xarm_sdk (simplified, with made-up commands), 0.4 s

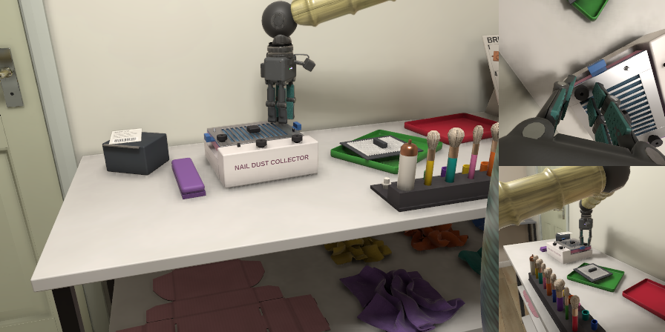R 838 -95 107, 0 0 -100, -51 86 0, 32. Base. Camera -50 513 387, 81 -46 -37, -51 -86 -4
arm.set_servo_cartesian([837.7, -95.4, 106.5, 180.0, 0.1, -149.3])
arm.set_gripper_position(246)
base.move(0.0, 0.0, 0.0)

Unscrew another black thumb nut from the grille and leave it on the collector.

arm.set_servo_cartesian([837.3, -95.1, 107.9, 180.3, -0.2, -176.4])
